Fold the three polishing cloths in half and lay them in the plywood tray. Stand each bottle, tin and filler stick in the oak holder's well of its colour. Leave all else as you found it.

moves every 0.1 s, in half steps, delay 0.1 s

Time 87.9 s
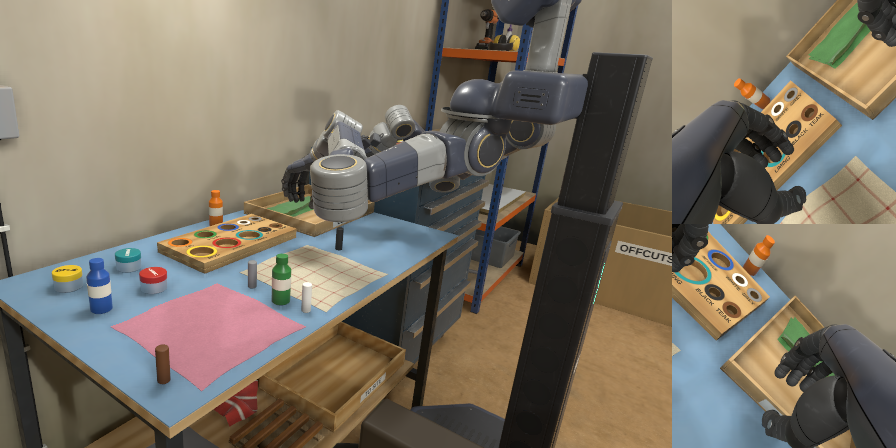C520 R512588572493600504408492538034t515522624i521571625m504571625r488572622l472574609e586581608 L486589536493600505565508425034t515477624i521429626m504428626r487428622l473426610e508552436

R499500425498500497500 L497500426e552492438
R498500423 L497498426496502498500
R498500423498498497500 L497500426
R499502425496498498500 L497502426498500497500
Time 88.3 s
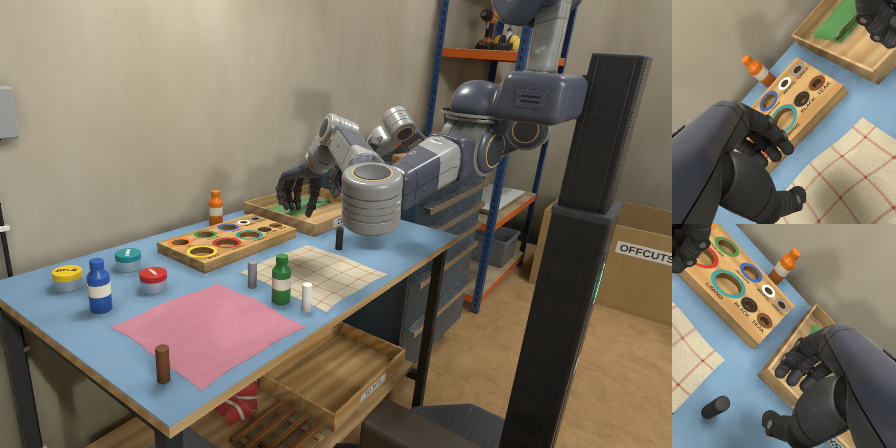C520 R510589555496600503407495537034t515522624i521571625m504571625r488572622l472574609e576578599 L484589519495600503565506424034t515477624i521429626m504428626r487428622l473426610e521552422

R498504428 L498506428498500497500
R499512434499500498500 L499512434496502498500
R500522440498500497500 L500520440496500498500e552506475
R501532449496500498500 L499532450498500497500e546508480
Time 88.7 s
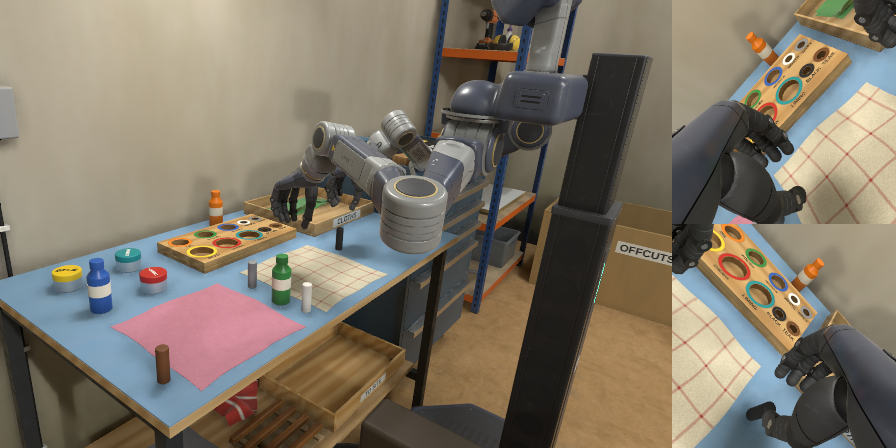C520 R510592540498600502407498537034t515522624i521571625m504571625r488572622l472574609e570577589 L484592504497600502565503424034t515477624i521429626m504428626r487428622l473426610e535553413

R501540458496500498500 L499540459498500497500
R501542469 L502542471498500497500
R502540480499500498500 L502538480496500498500
R502538487e508512498 L502538487
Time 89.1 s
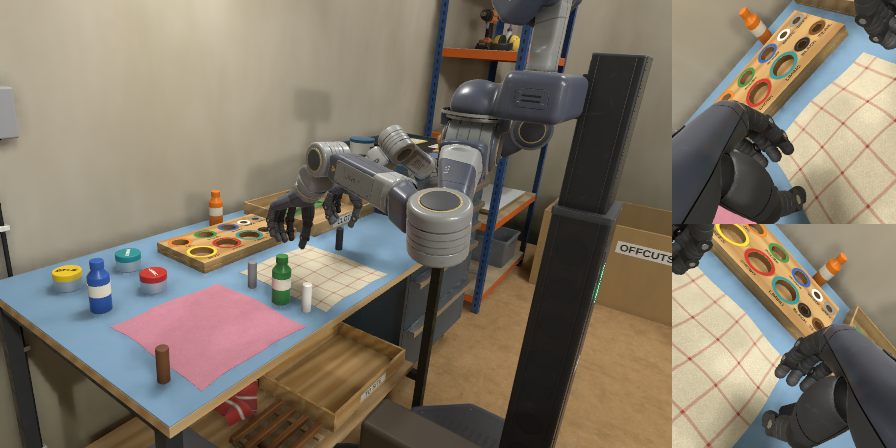C520 R510601532500600500407500537034t515522624i521571625m504571625r488572622l472574609e571581585 L483601497500600500565500424034t515477624i521429626m504428626r487428622l473426610e542557411

R501536495e509510504 L503536494
R503534498 L503534498
R504532500 L502532499
R503524501 L503522501
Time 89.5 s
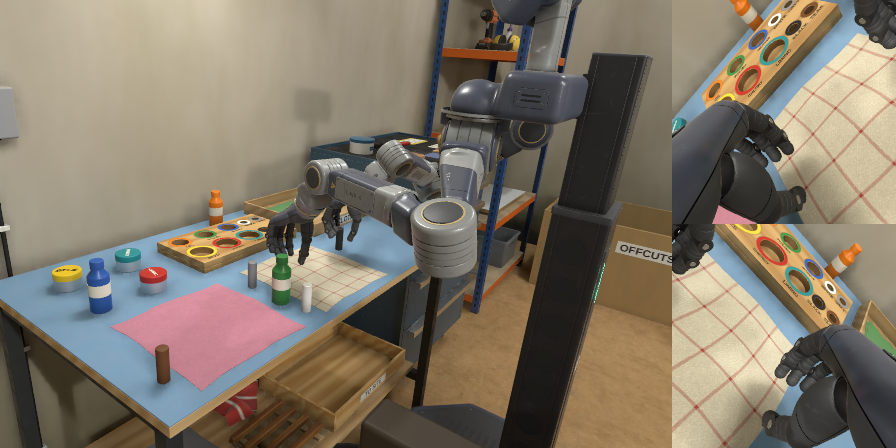C520 R510609531500600500407500537034t515522624i521571625m504571625r488572622l472574609e573583585 L483609496500600500565500424034t515477624i521429626m504428626r487428622l473426610e544561412

R501514502 L503514501
R503506501
hold
R503498501
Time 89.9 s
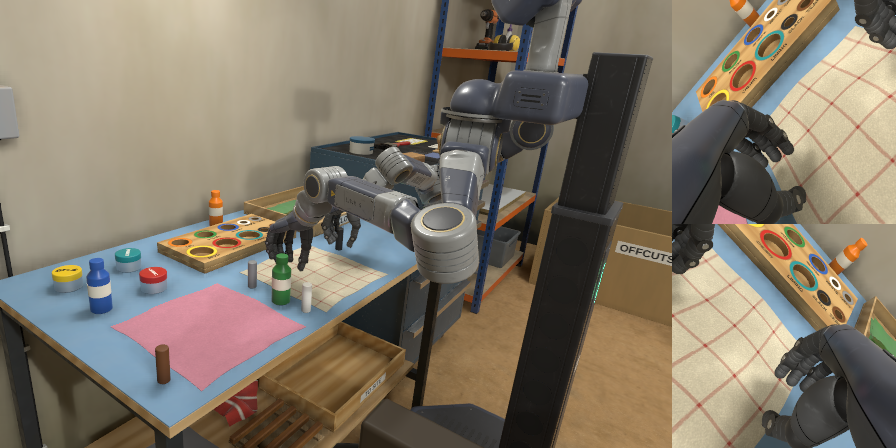C520 R509611531500600500407500537034t515522624i521571625m504571625r488572622l472574609e574585585 L483611496500600500565500424034t515477624i521429626m504428626r487428622l473426610e544563412

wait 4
L504498502
R504498502
hold
hold
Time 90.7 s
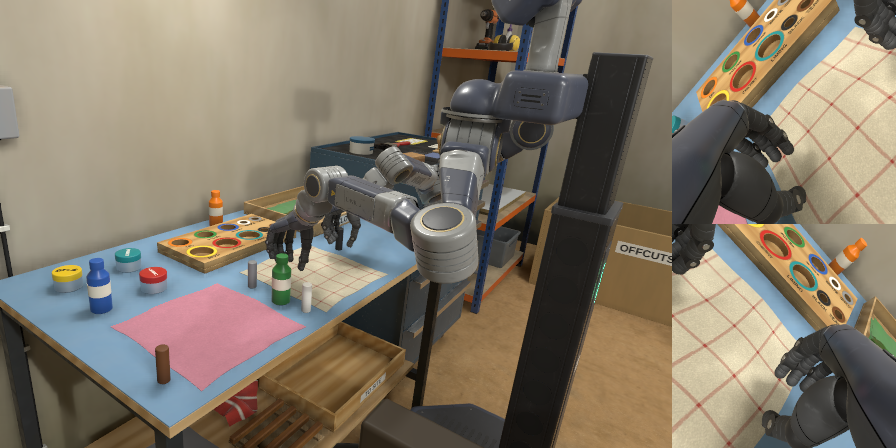C520 R510611532500600500407500537034t515522624i521571625m504571625r488572622l472574609e574585585 L483611496500600500565500424034t515477624i521429626m504428626r487428622l473426610e544563412

hold
R502502499 L503502501
R502508499 L503506501
R503514501 L503512501
R503518501 L501518502
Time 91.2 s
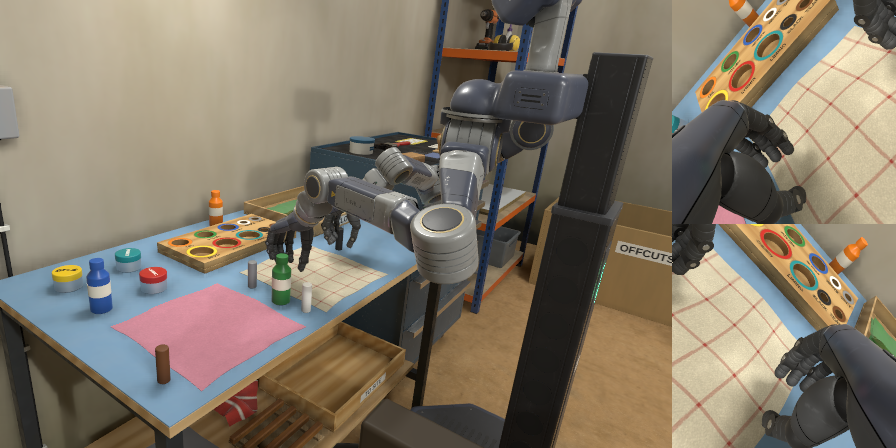C520 R510612531500600500407500537034t515522624i521571625m504571625r488572622l472574609e575585585 L483613496500600500565500424034t515477624i521429626m504428626r487428622l473426610e545563412

R503522501 L501522502
R501522502 L501524502
R501520502 L501520502
R503518501 L500516500
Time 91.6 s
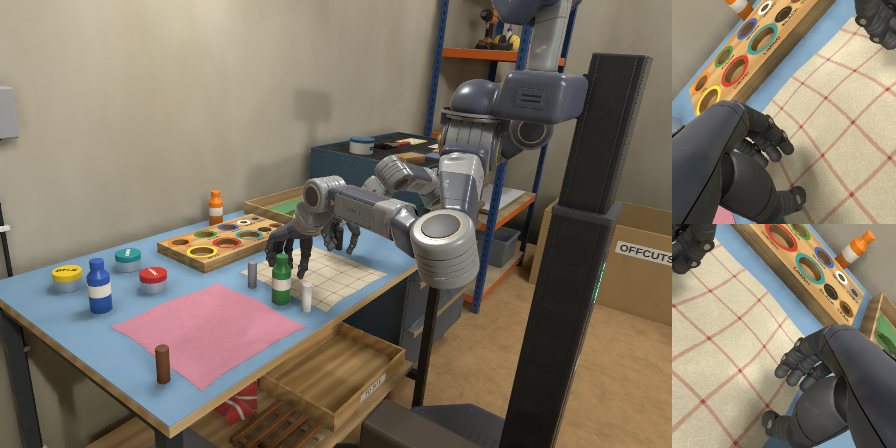C520 R509617532500600500407500537034t515522624i521571625m504571625r488572622l472574609e577587585 L483618497500600500565500424034t515477624i521429626m504428626r487428622l473426610e545566413

R503514501 L502512499
R503510501 L503510501
R503508501 L503508501
R503508501 L503508501
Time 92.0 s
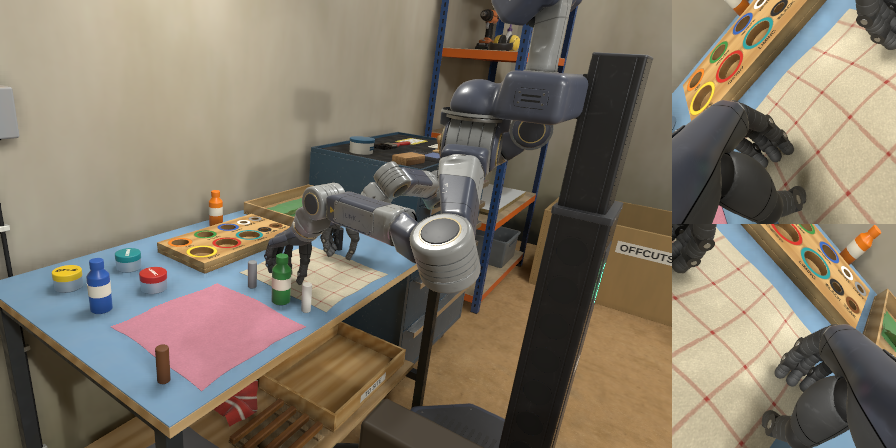C520 R510621532500600500407500537034t515522624i521571625m504571625r488572622l472574609e578588585 L483621497500600500565500424034t515477624i521429626m504428626r487428622l473426610e546568414

R503508501 L503508501e497498499
R503506501 L503506501
hold
R502500499 Li500499500
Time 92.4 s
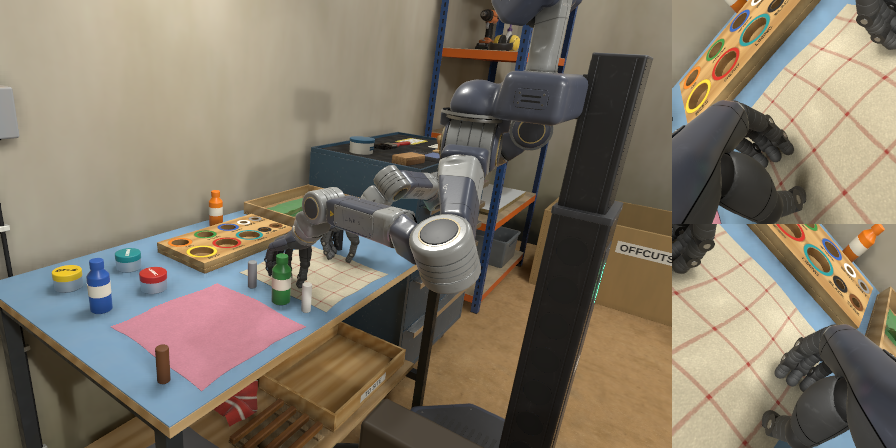C520 R510622532500600500407500538034t515522624i521571625m504571625r488572622l472574609e578589585 L483622497500600500565500424034t515477624i521429626m504428626r487428622l473426610e546567414

hold
Lm500501500
hold
R503500501
hold
R503502501 L502502499m500501499
hold
Li499499500
Rt500500501 Lm500499500
Rt500504500i500497500m500496500r500496500l500496500 Lt500496500i500504500m500503501r500504500l500503500
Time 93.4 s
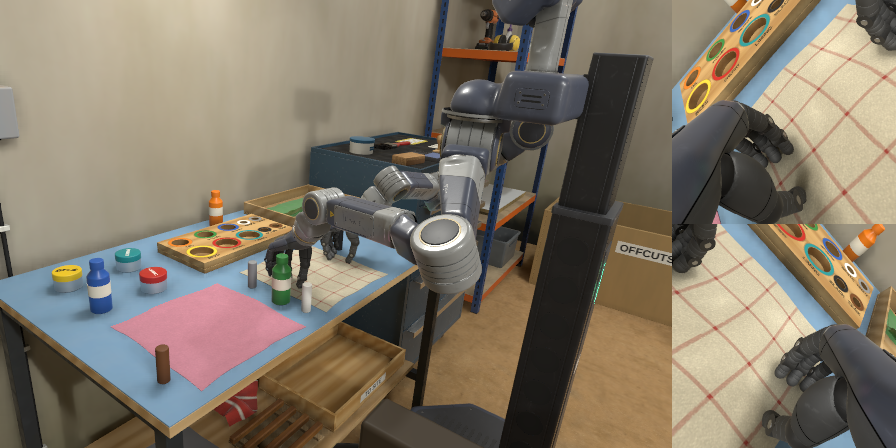C520 R510622531500600500407500537034t515522624i521571625m504571625r488572622l472574609e578589585 L483622497500600500564500424033t515478624i521429625m504429625r487428622l473426610e546568414

Rt500505500i500496500r500495500l500495500 L500500500t500495500i500505500r500505500
Rt500505500m500496500r500495500l500495500 Lt500495500m500505500r500505500l500504500
Rt500505500i500496500m500495500r500495500l500495500 Lt500495500i500506500m500506500r500505500l500505500
R501502502t500506500r500495500l500494500 Lt500495500i500506500r500505500
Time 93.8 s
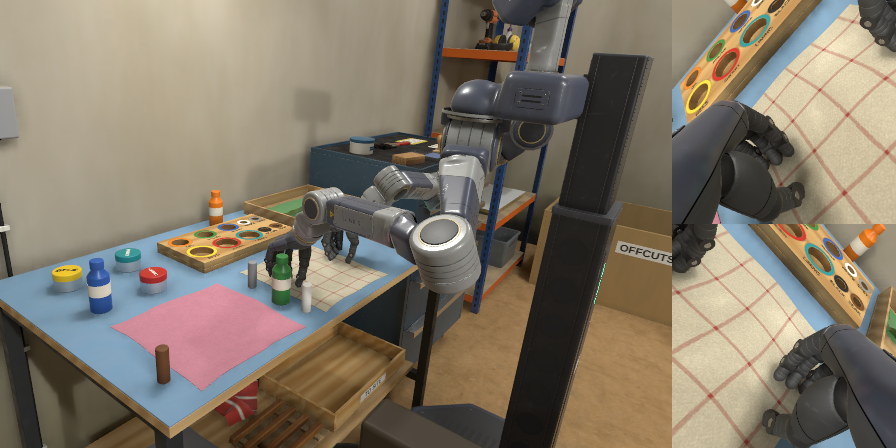C520 R510622531500600500407500537028t515524625i521567625m504566625r488566622l472568609e578589585 L483622497500600500564500424024t515472624i521432626m504434625r487434622l473431610e545568414

Rt500507499i500496500m500495500r500495500l501494500 Lt500496500i500507500m500505500r500505500l500505500
Rt500502499i500496500m500495500r500495500l501494500 Lt500496500i500504499m500506500r500505500l500506500
Ri500496500m500495500r500495500l500494500 Lt500496500m500506500r500505500l500506500
Ri500496500m500495500r500495500l500495500 Lt500495500m500506500r500506500l500506500
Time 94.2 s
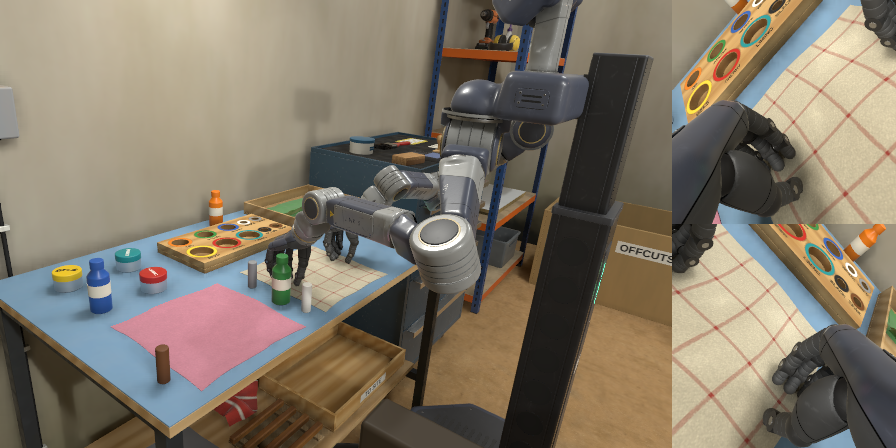C520 R510622531500600500407500537022t514524625i521562625m504560625r488559622l472560609e578589585 L483622497500600500565500424014t515467625i521434626m504442626r487441622l472438610e545568414

Ri500496500m500495500r500495500l500494500 Lt500495500m500506500r500506500l500506500
Ri500496500m500495500r500495500l500494500 Lt500495500m500506500r500506500l500506499
Ri500496500m500495500r500495500l500494500 Lt500495500m500501499r500506500l500506499
Ri500496500m500494499r500495500l500495500 Lt500495500r500506500l500506500
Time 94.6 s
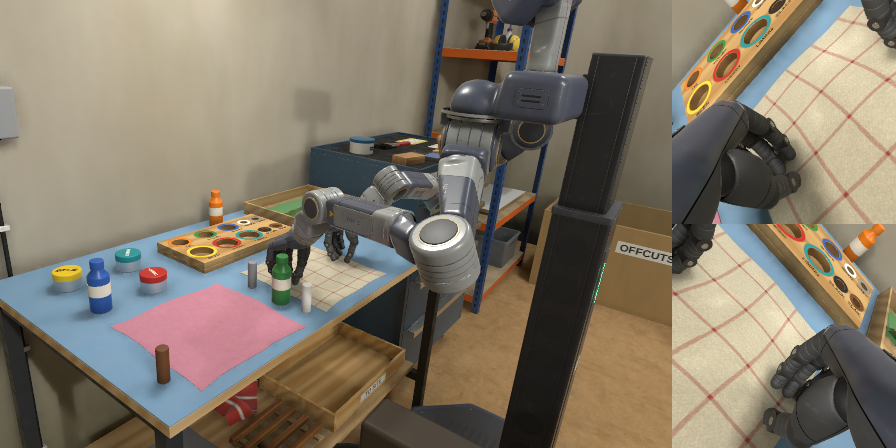C520 R509622532500600500407500537017t515526624i521557625m504556626r488553622l472552610e578589585 L483622497500600500564500424005t515461625i521436625m504445626r487448622l472445609e545568414

Ri500495500m500499499r500494500 Lt500494500l500505500
Ri500495500 Lt500494500l501504500
Ri500495500 Lt500494499
Ri500493499 Lt500496498i500503500m500502500r500494500l500494500
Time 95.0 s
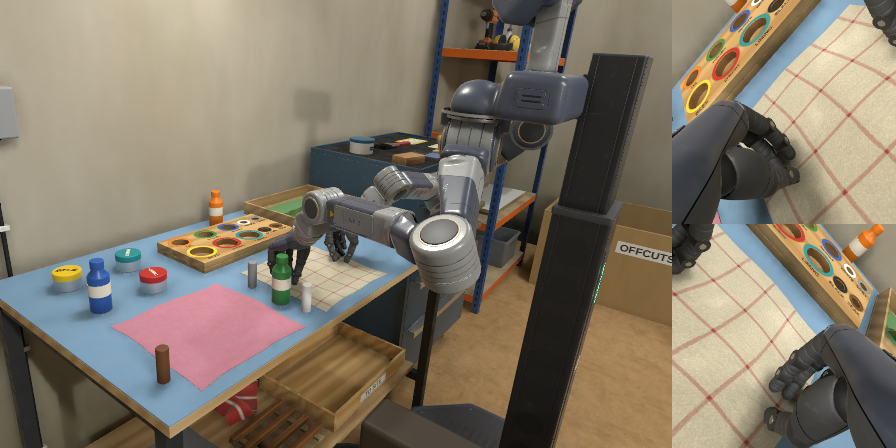C520 R509622532500600500407500538014t514526624i521554626m504555625r488547622l472549610e578589585 L483622497500600500565500424001t515456625i521435626m504445625r487452622l473451609e546568414

Rt501503500r500501500l500501500 Lt500491497i500507499m500505499r500496500l500495500
Rt501508499i499495498m500499500r500500499 Lt500491497i500508498
Rt501512498i499494497m500497499l501500500
Rt501512498i499495498r500499500
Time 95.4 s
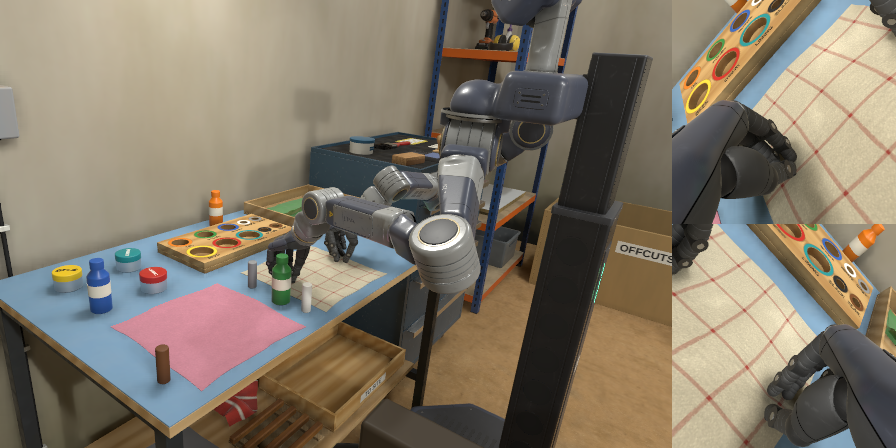C520 R509623532500600500407500538004t515532623i521547624m504554625r488547621l472550610e578589585 L483623497500600500565500424000t516450623i521440625m504447625r487448622l472446609e545568414

Ri500497499l500499500
Rm500497499
Rt500505499i500497499
hold
Ri499497499
Rt500505499i499496499m500497500
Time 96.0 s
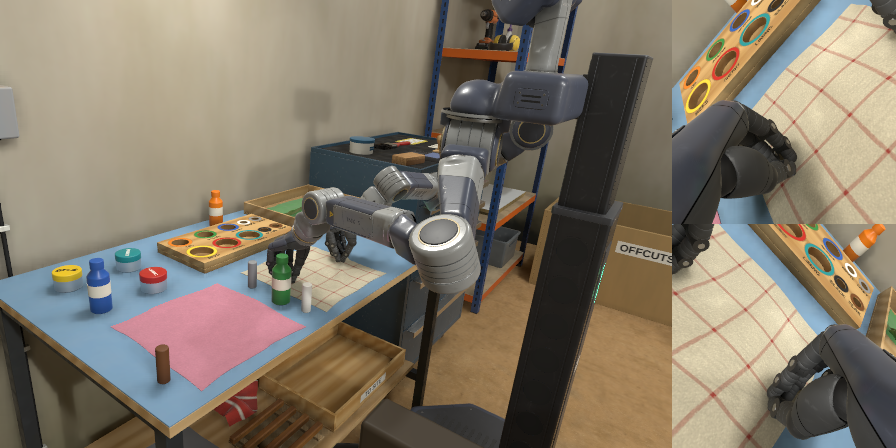C520 R509623531500600500407500537000t516538623i521546624m504553625r488547622l472549610e578589585 L483623497500600500565500424000t516450623i521440625m503447625r487448622l472446609e545568414

Rm500496499
Rt501506498i500495498m500496499
Rm500496499
hold
Rt501507498
hold
hold
Rm501496499
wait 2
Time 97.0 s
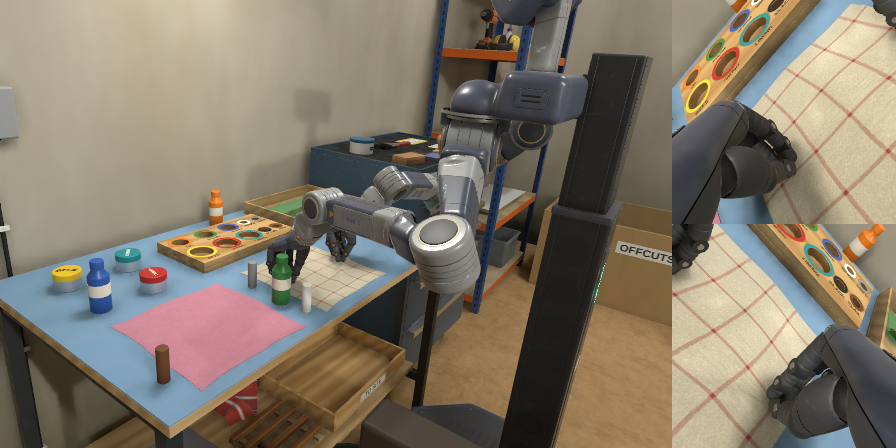C520 R509622532500600500407500538000t514537623i521546624m504551626r488547622l472549610e578589585 L483623497500600500565500424000t516450623i521440625m503447625r487448622l472446609e545568414

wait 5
R504500500t501504499i499499500m500500499r499504501l499503501 L503498501t500499499i499501500m501500500r500497500l499498501
R504496500t501492501i501514503m499514501r499515502l497514502 L503494501t499515502i500491501m500487501r500487501l498487502
R502494499t501477502i501530503m499528501r498531501l498528502e496492505 L503492501t499534502i500481501m499476501r500477501l499477502
R502492499t500473501i501532501m500530500r499528500l502533499 L503492501t500536501i500478500m500473500r501476500l500476500
R503494501t500480500i499520499r502517499l503521498 L503494501t500526499
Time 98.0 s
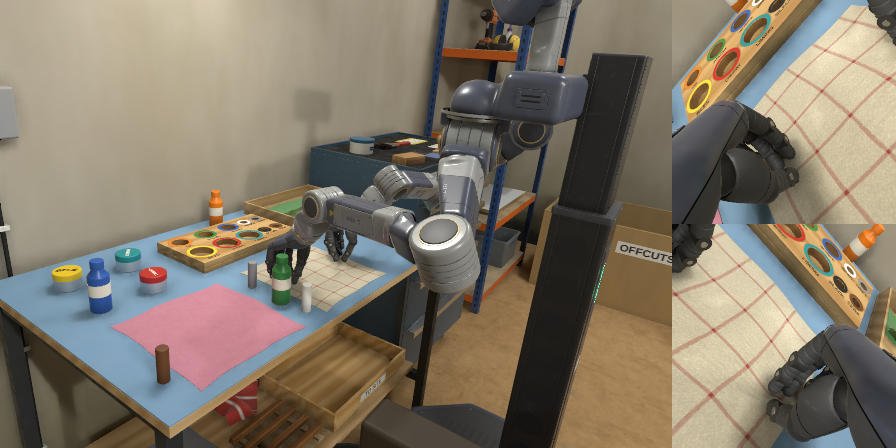C520 R509622531500600500407500537031t515523625i522566627m504571627r486569623l469570612e578588585 L483622497500600500565500424029t515472626i521426626m503429626r487431623l471428612e545567414

Ri499512498r502511498l503508498 Lm501491499r500489499l502490498
Rl501504499 Lr500493499l501494498
Rt500499500 Ll501496499
Rl500502499
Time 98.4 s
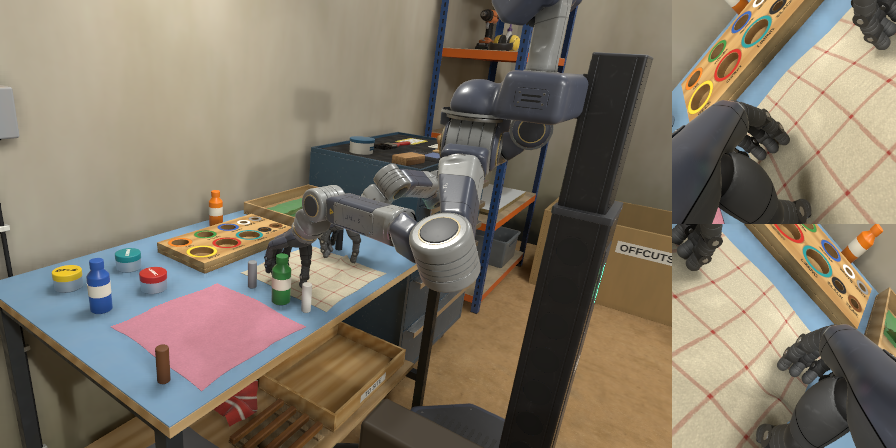C520 R510621531500600500407500537060t515509624i521583625m504584625r488584621l473586610e578588585 L483621497500600500565500424059t515490624i521416625m504416625r488416622l472414609e545567414

hold
hold
hold
hold
hold
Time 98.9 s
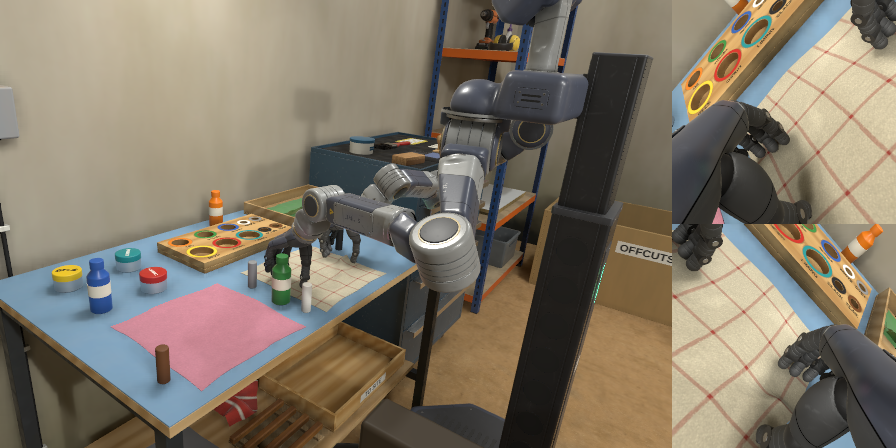C520 R509621531500600500407500537060t515509625i521584625m504584625r488585621l473587609e578588585 L483621497500600500565500424060t515491624i521416625m504416625r488415622l472413609e545567414

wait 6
R503502501 L503500501
R503504501 L503502501
R503504501 L503504501
R503504501 L502504499
R503504501 L502504499
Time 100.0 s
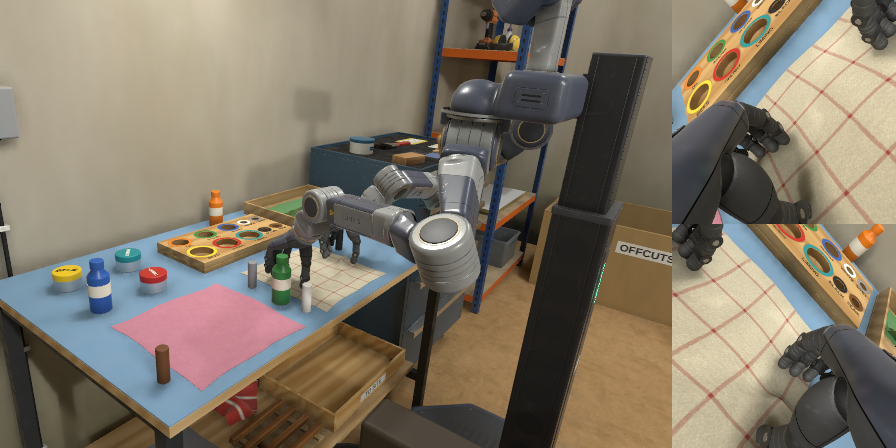C520 R510622531500600500407500537060t515509625i521584625m504584625r488585621l473587609e578588585 L483622497500600500565500424060t515491624i521416625m504416625r488415622l472413609e545567414

R503504501 L503504501
hold
Rm500501500
hold
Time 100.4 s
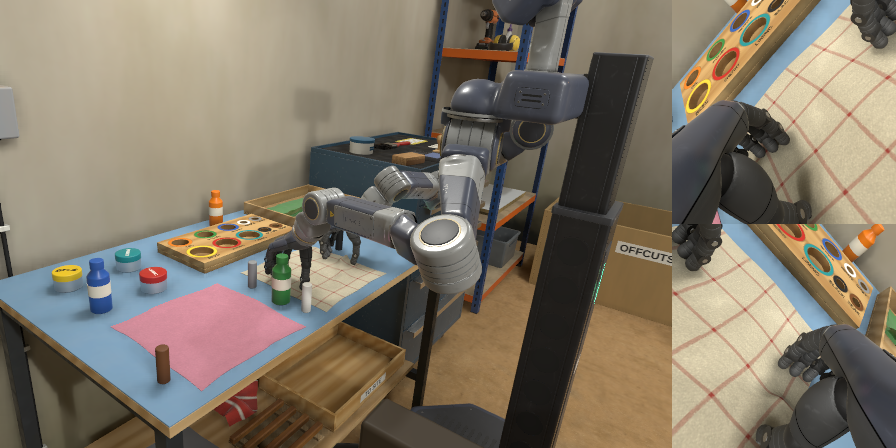C520 R510622531500600500407500537060t515509624i521584625m504584625r488585621l473587609e578589585 L483623497499600500565500424060t515491624i521416625m504416625r488415622l472413609e546568414

hold
Rm499501500
R503504501499500503500 L504502500500500500500i500499500
hold
L503502501
Rt500501500
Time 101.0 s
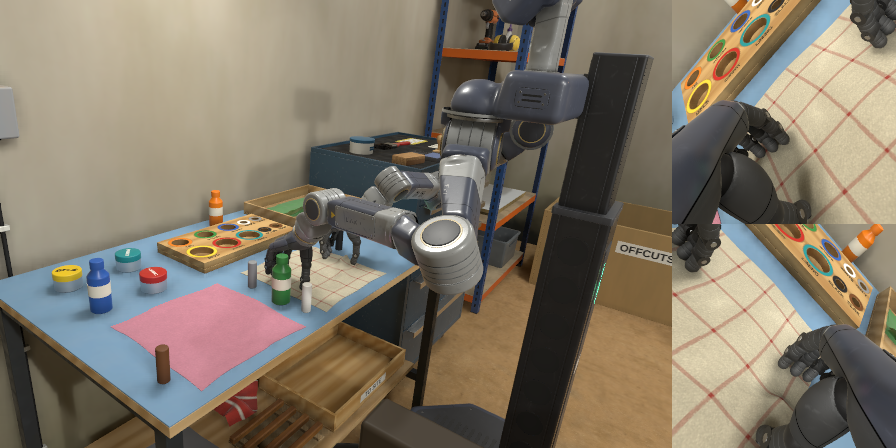C520 R510622531499600499407499538061t515509624i521584625m503585625r488585621l473587609e579589586 L483623497499600500565500424060t515490624i521416625m504416625r488415622l472413609e546568414

Rm501500500
Rt500504500i500496500m501496500r500496500l500495500 Lt501496500i500504500m500504500r500504500l500504500
Rt500505500i500495500m500495500r500495500l500494500 Lt500495500i500505500m500505500r500505500
Ri500495500r500495500l500495500 Li500505500r500505500l500504500
Ri500495500m500495500r500495500l500495500 Lt500495500i500505500m500505500r500505500l500504500
Rt500505500i500495500m500495500r500495500l500495500 Li500505500m500505500r500505500l500504500
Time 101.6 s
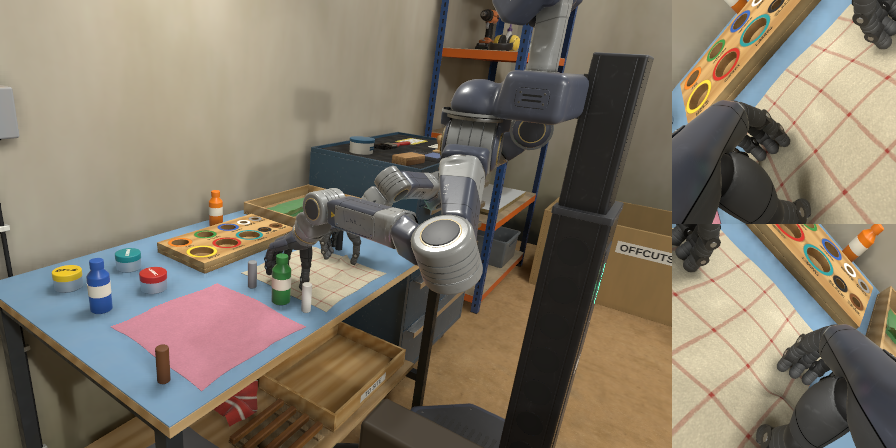C520 R510622531499600499407500538056t515509624i521579625m504581625r488580621l473581609e579589586 L483623497499600500565500424055t515489624i521419625m504419625r488420622l472418609e546568414

Ri500495500m500495500r500495500l500495500 Lt500495500i500505500m500505500r500505500l500504500
Rt500501500i500495500m500495500r500495500l500495500 Lt501500500i500505500m500505500r500505500l500504500
Ri500495500m500495500r500495500l500495500 Li500505500m500505500r500505500l500504500
Ri500495500m500495500r500496500l500495500 Li500505500m500505500r500505500l500504500
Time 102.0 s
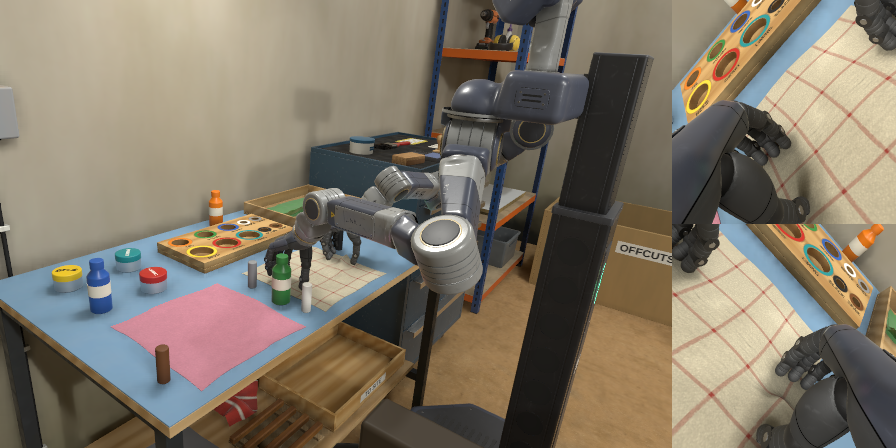C520 R510622531499600499407499538051t515509624i521573625m504576625r488573621l472574609e579589586 L483623497499600500564501424050t515488624i521422625m504423625r488427622l472423609e546568414

Ri500495500m500495500r500496500l500495500 Li500505500m500505500r500505500l500504500
Ri500495500m500495500r500496500l500495500 Li500505500m500505500r500505500l500504500
Ri500495500m500494500r500496500l500495500 Li500506500m500505500r500505500l500505500
Ri500495500m500499500r500496500l500495500 Li500506500m500506500r500505500l500505500
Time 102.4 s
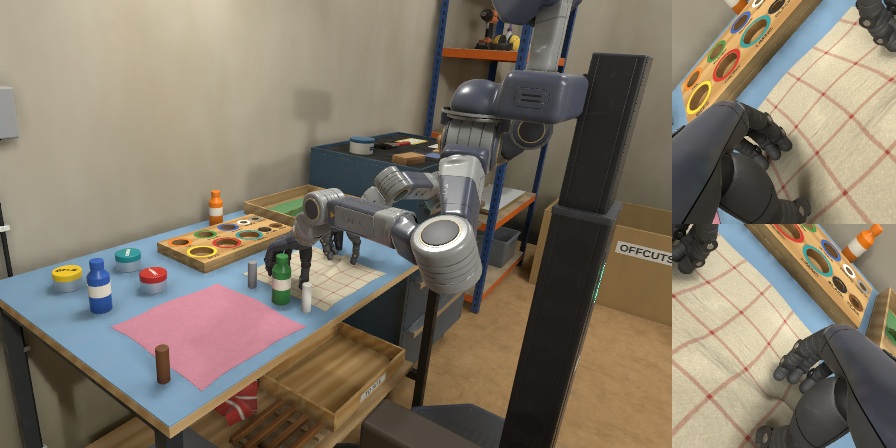C520 R509622532499600500407499538048t515508624i521566625m504574626r488568621l472567609e579589586 L483622497499600500564501424047t515488624i521425626m504427626r488433622l472429609e546568414

Ri500495500r500496500l500495500 Li500507499m500506499r500505500l500505500
Ri500495500r500496500l500495500 Li500507499m500506499r500505500l500506500
Ri500495500r500496500l500495500 Li500507499m500506499r500505500l500506500
Ri500494500r500496500l500495500 Li500501500m500505500r500505500l500506500
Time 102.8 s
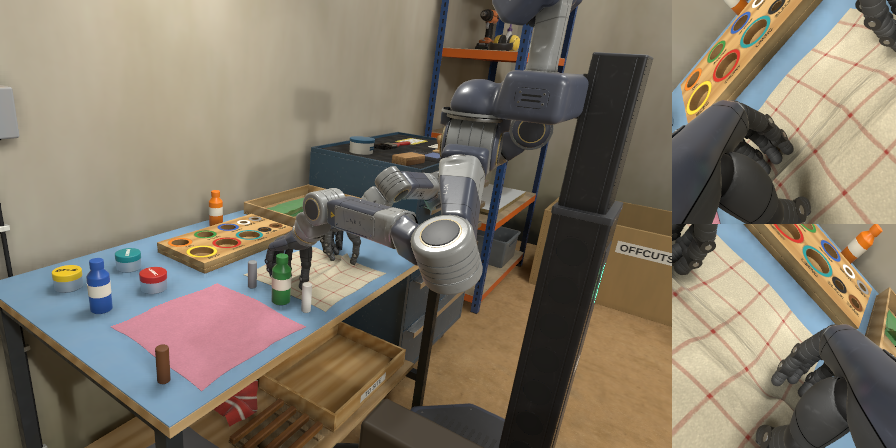C520 R509622532499600500407499537044t515509624i521561626m504575626r488563621l472561609e579589586 L483622497499600500564501424041t515487624i521429626m504433625r488439622l472436609e546568414

Ri500494500r500496500l500495500 Lm500504500r500505500l500506500
Ri500493499r500496500l500495500 Lm500504500r500505500l500506500
Rt500510500i499495498m500498499r500499500l501504500 Lm500505500r500505500l501506500
Rt501516499i499492497m500496499l501505500 Lr500505500l501506500
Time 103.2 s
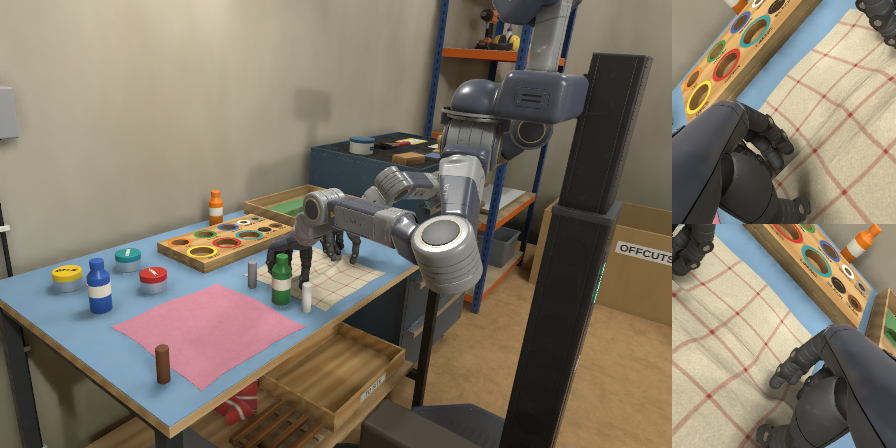C520 R509622532498600500407498538041t515510624i522558627m504573626r488558621l472555609e579589586 L483622497499600500564501424038t515487624i521429626m504439625r488446622l472444610e546568414

R505504497t501520498i499489496m500494499r500499500l500504500 Lt500501500m500505500r500505500l500506500
Rt501519497m500495499l500499500 Lm500505500r500505500l500505500
Rt501516497i500494498m500495499r500496500l500497500 Lm500505500
Rt501511498i500495500m500495500r500496500l500496500 Lm500505500
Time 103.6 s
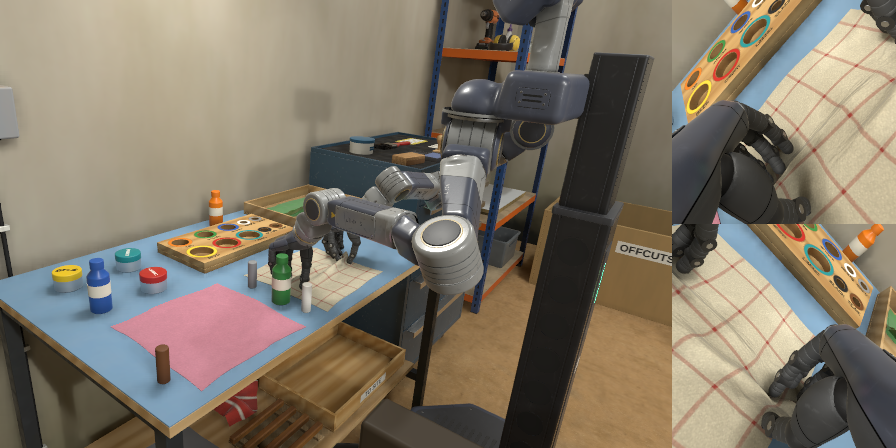C520 R510623531499600499407499537015t515527623i521547623m504567624r488557621l472559609e579589585 L483622497499600500565501424036t515488624i521428626m504445625r488452622l472450610e546568414

Rr500496500l500496500 Lm500505500
Rt501506499i499495499m500496500r500496500l500496500 Lm500505500
Rt501507499i499494498m500495500r500496500l500496500 Lt500492500i500501500m500501500r499496500l500498500
Rt501509498i499494497m500494499r500495500l500496500 Lt500486499i500504499m500502498r500492500l500492500
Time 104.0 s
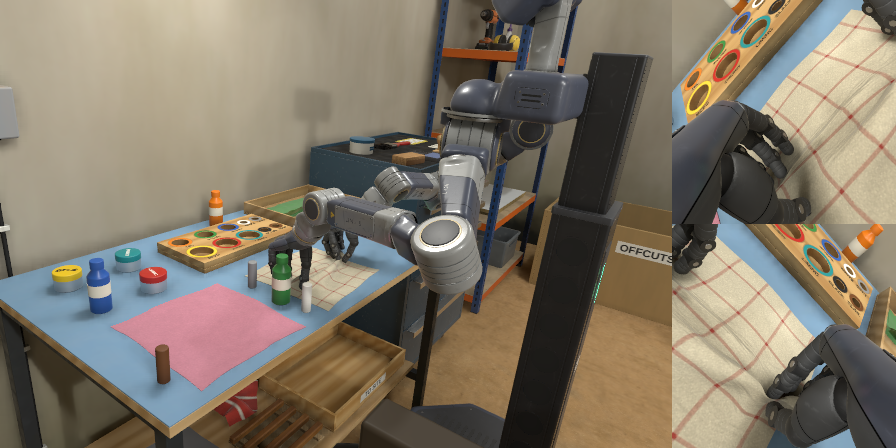C520 R509623532499600500407499538008t516531623i521545624m504563624r488552622l472554609e579589586 L483622497499600500564501424034t515488624i521430626m504448626r488453622l472451610e546568414

Rt501510498m500495499r500496500l500496500 Lt501481498i500508499m500504498r500494500
Rm500496499r500497500 Lt501482497i500510498m500506498l500496500
Rm500498500 Lt501487498i500510498m500505499r500501500l500501500
Rm500498500 Lt500492498i499509498m500505499r500503500l500503500
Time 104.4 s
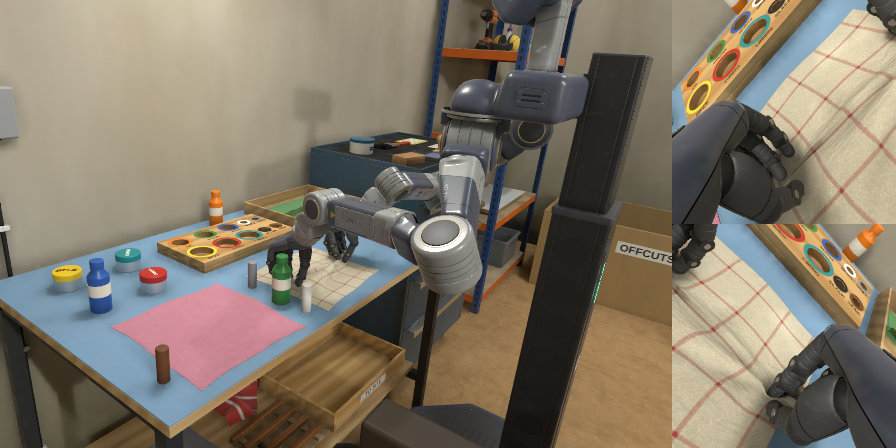C520 R510623531499600500407499537005t515533623i521547624m504558624r488548622l472550609e579589585 L483623497499600500564501424007t516467622i521436625m504453624r488446622l472444610e546568414

Rt501509498 Lt500495499i499506499r500504500l500504500
Lt500495499i500504500m501504499r500504500l500504500
Lt500495499i500503500r500503500
Lt500494499i500503500r500503500l500503499
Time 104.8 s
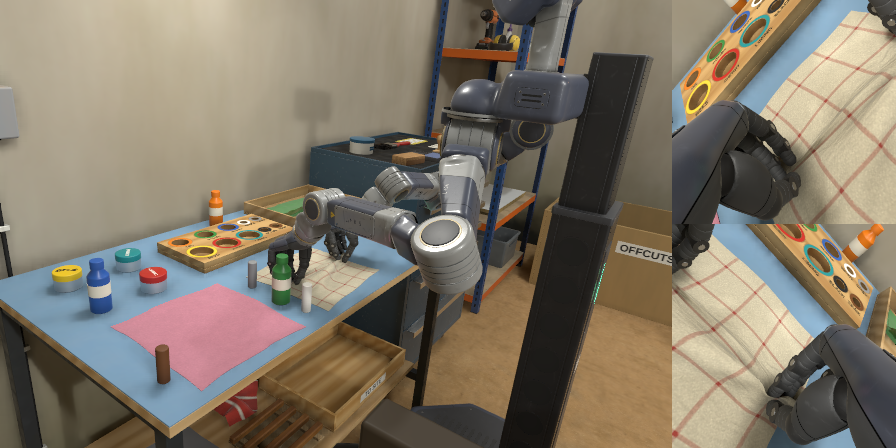C520 R510623531499600499407499537004t515533623i521547624m504557624r488547622l472549609e579589585 L483623497499600500564500424000t516464622i521443624m504454625r488451622l472449610e546568414

Rm500498500 Lt500493498i500503499
Rt501509497 Li500503499
Lt500493498i500503499
Rt501510497m500498499
R503502501
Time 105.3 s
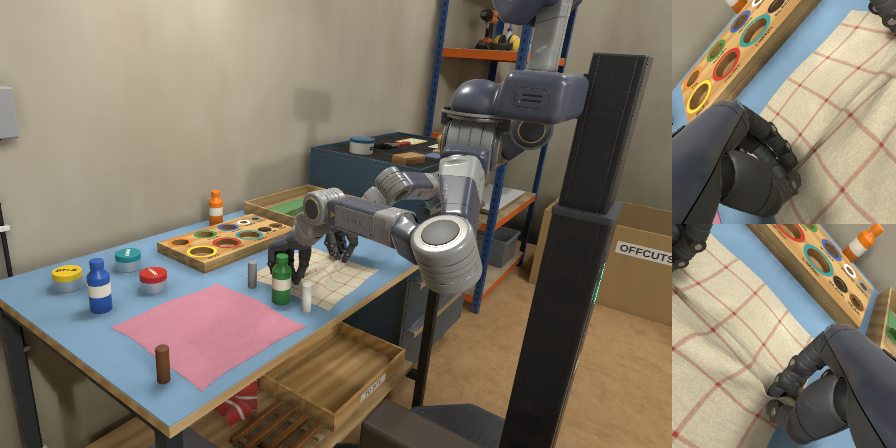C520 R510623531499600500407499537004t515534623i521547624m504557624r488547622l472549609e579589585 L483622497499600500564500424000t517463622i521445624m504453625r488453622l472451609e546568414

hold
hold
hold
Lt500493498
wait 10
R503500501 L502502499
R503498501 L502500499
R503496501 L502498499
R503494501 L503496501
R500492500500498500500 L503494501t500493498i500503499
R502492499 L503492501
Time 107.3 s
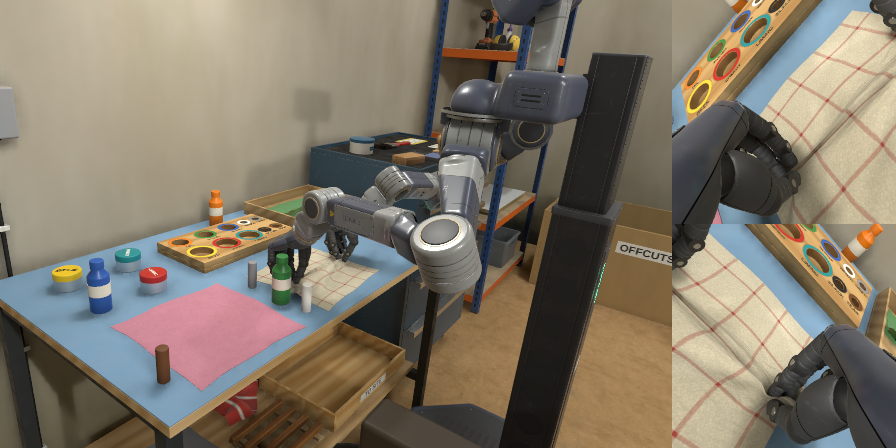C520 R509622531499600500407499537004t515534623i521547624m504557624r488547622l472549609e578589586 L483622497500600500565500424000t517462622i521445624m504453625r488453622l472451609e546567414

R503492501499500498500 L503492501
R503492501 L503492501
R503490501 L503490501
R503488501 L503488501
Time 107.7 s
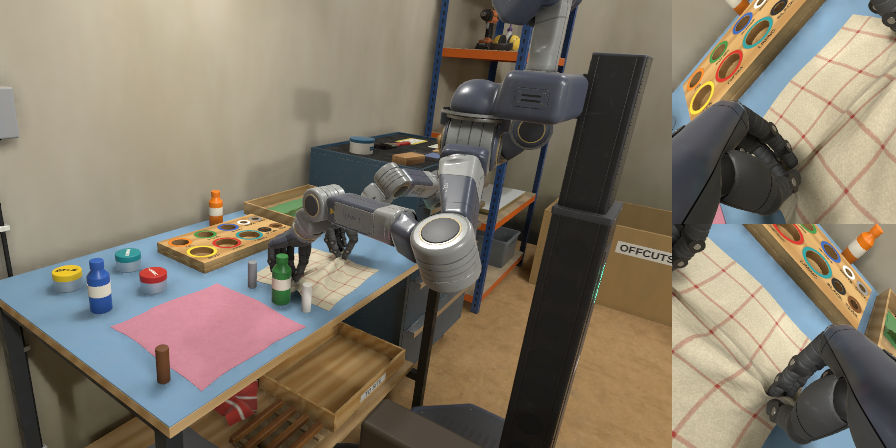C520 R510620531500600499407500537004t515534623i521547624m504557624r488547622l472549609e578588586 L483620497500600500565500424000t517461622i521445624m504454625r488453622l472451609e546567414

R503486501 L503486501
R503484501 L503484501
R503482501 L503482501
R503482501 L503482501
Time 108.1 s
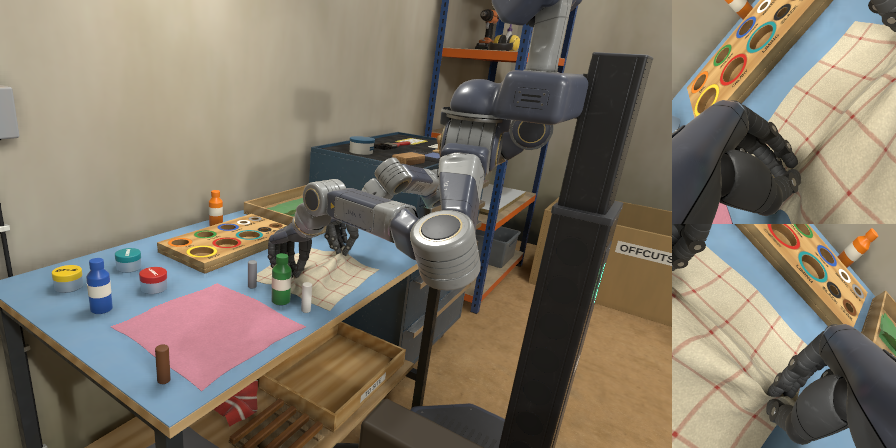C520 R510617531500600499407500537004t515534623i521547624m504557624r488547622l472549609e577587585 L483617497500600500565500424000t517461622i521445624m504454625r488453622l472451609e545565413

R503484501 L503484501
R502486499 L503486501
R502490499 L503490501
R503494501 L502494499
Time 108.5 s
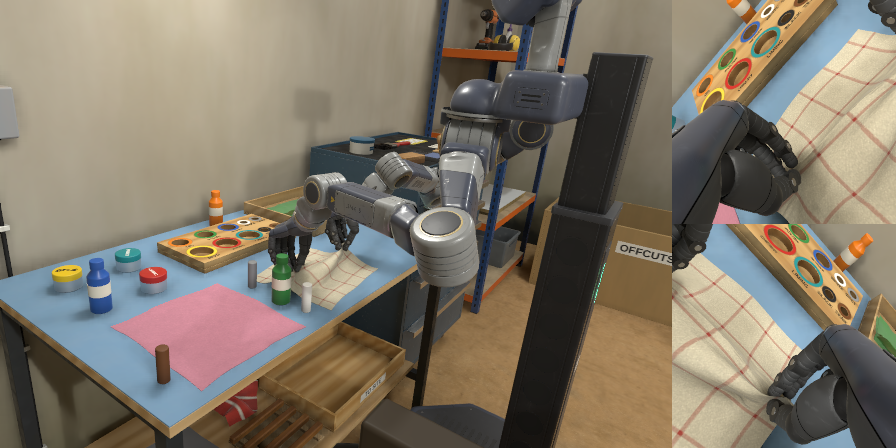C520 R510614531500600499407500537003t515534623i521547624m504556624r488547622l472549609e576586585 L483614497500600500565500424000t517461622i521445624m504454625r488453622l472451609e545564413

L502496499
hold
L503498501
hold
Ll500499501
Lt499502500i500495501m499493501r499491501l498492502
Lt498518502i500481502m499478502r498475502l497478503
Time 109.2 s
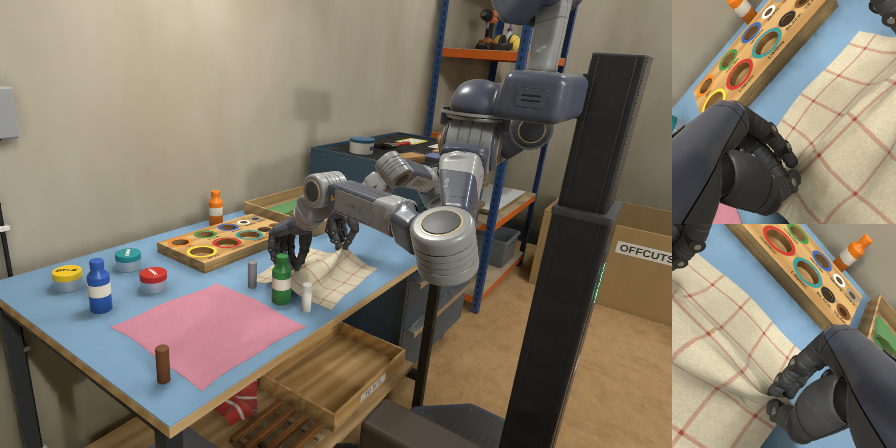C520 R510614531500600499407500537003t515534623i521547624m504556624r488547622l472549609e576586585 L483614497500600500565500424000t517461622i521445624m504454625r488453622l472450609e545564413

Lt498528502i500476502m500466502r500469501l499469501
Lt499525502i500477501m500470500r500473499l502475499
Lr501486498l502486498
Lr501493498l502492498
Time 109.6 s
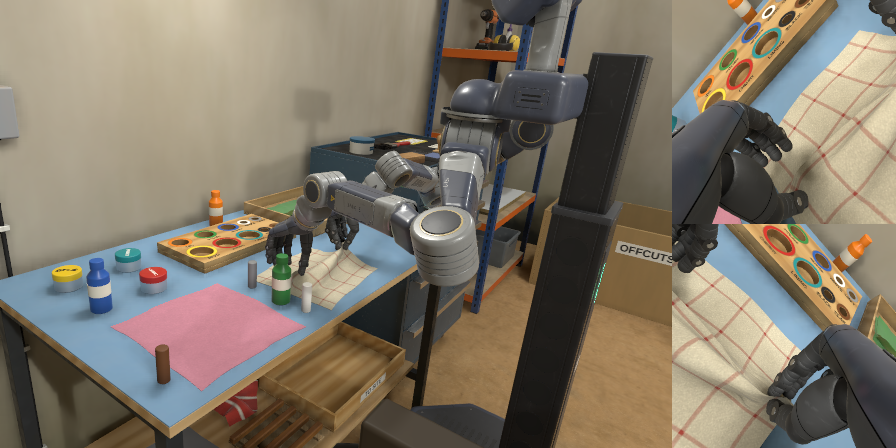C520 R510614531500600499407500537003t515534623i521547624m504556624r488547622l472549609e576586585 L483614497500600500565500424054t515488625i521419626m504419626r487419623l471419611e545564413

Lm500498499
hold
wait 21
L504500500
L507502496
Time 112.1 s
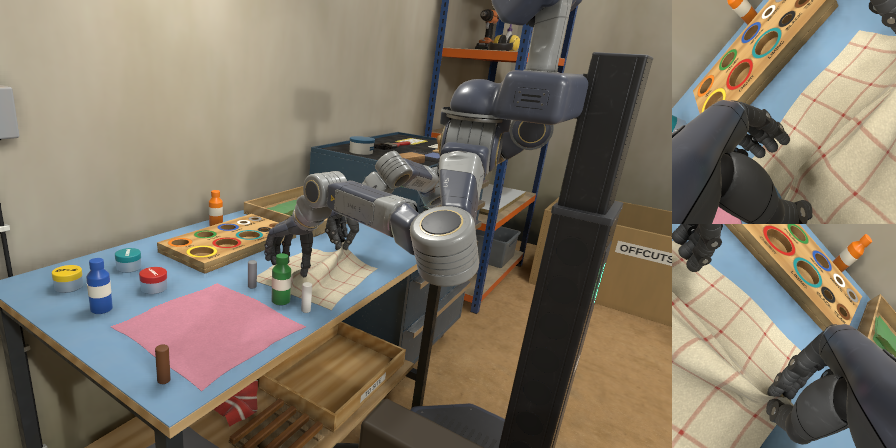C520 R510614531500600499407500537003t515534623i521547624m504556624r488547622l472549609e576586585 L483614497500600500565500424060t515491625i521416626m504415625r488415621l472413609e545564413

L512504493
L517508490e517496493
L518510487501500502500e511462482
L518510487e499432478
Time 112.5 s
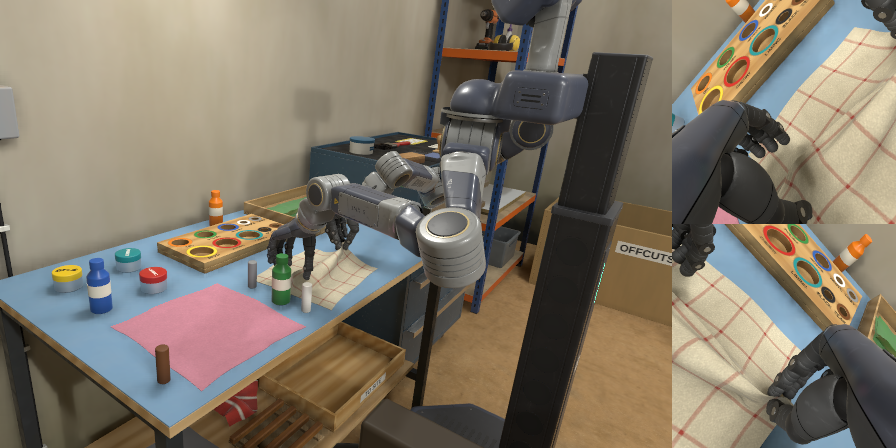C520 R510614531500600499407500537003t515534623i521547624m504556624r488547622l472549609e576586585 L485616495499600500565500424060t515491625i521416626m504415625r488415621l472413609e548561410

L515510489e497444483
L509510492e502476492
L505510497e499492498
L504510500e495490499
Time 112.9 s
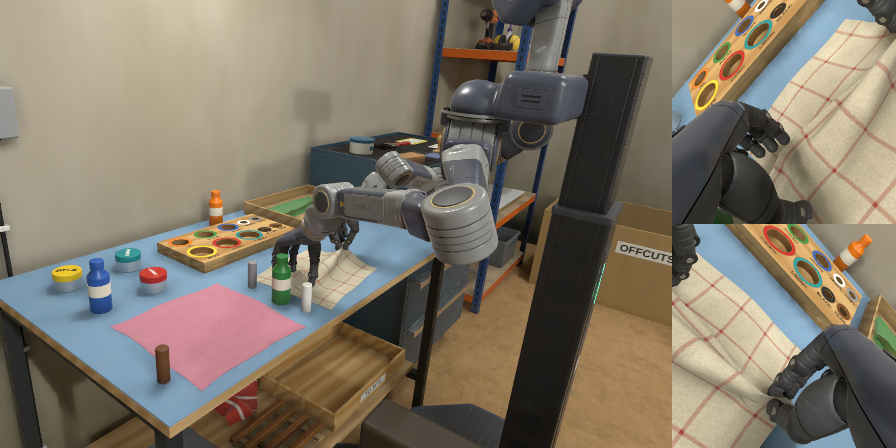C520 R510614531500600499407500537003t515534623i521547624m504556624r488547622l472549609e576586585 L488618493499600500565501424060t515491625i521416626m504415625r488415621l472413609e548553408

L503510501e490486499
L503510501e490486499
L503510501e489490501
L503510501e490486499
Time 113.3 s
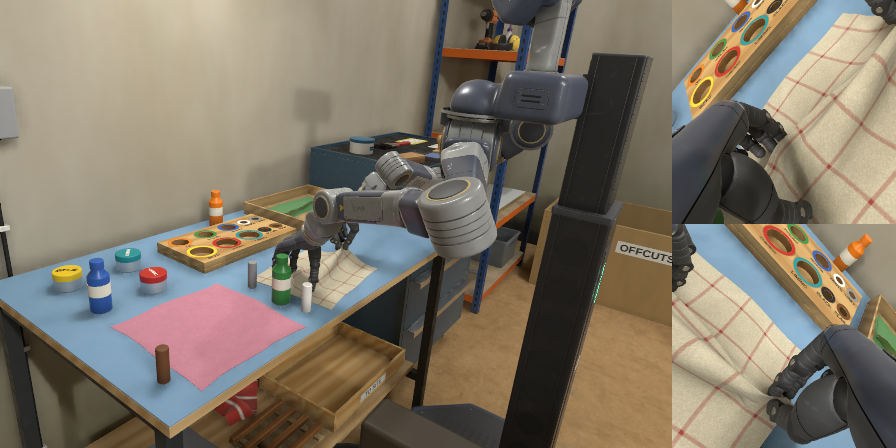C520 R510614531500600499407500537003t515534623i521547624m504556624r488547622l472549609e576586585 L488621493499600500565501424060t515491625i521416626m504415625r488415621l472413609e546550408

L503508501e489488501
L503506501e489488501
Le494494501
Lr500503500l500503500
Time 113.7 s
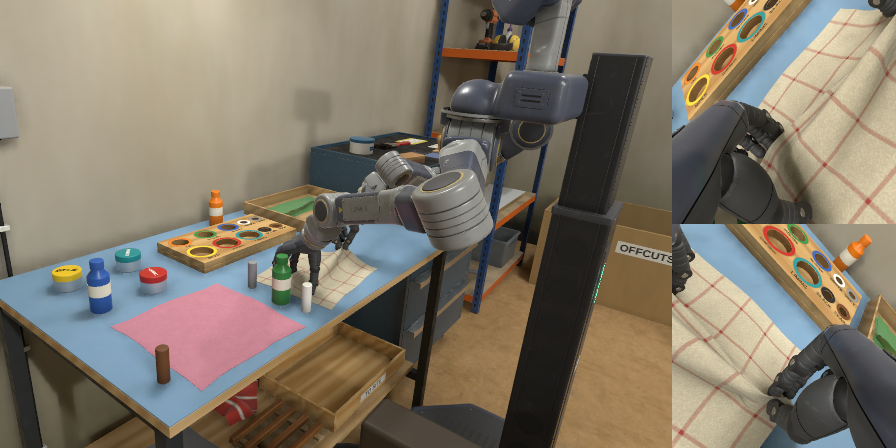C520 R510614531500600499407500537003t515534623i521547624m504556624r488547622l472549609e576586585 L488622493499600500565501424060t515491625i521416626m504415625r488415621l472413609e544548409

L502502499t500494500i500503500m500502500r500505500l500505500
Lt501488499i500505500m500503500
Lt501485499i500507500m500504500r500503500
Lt501485498i500507499m500505499r500503500l500503500
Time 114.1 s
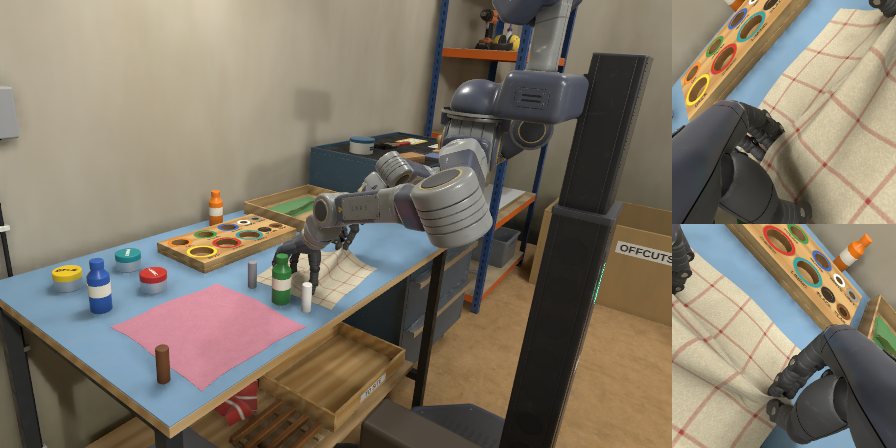C520 R510614531500600499407500537003t515534623i521547624m504556624r488547622l472549609e576586585 L488622493499600500565501424054t515487625i521418626m504417625r488420621l472418609e544548409

Lt501488498i500509499m500507499r500506500l500505500
Lt500490498i500510499m500507499r500507500l500507500
Lt500493499i500510499m500506500r500507500l501506500
L503500498500500500500t500494499i500509499m500505500r500505500l501505500
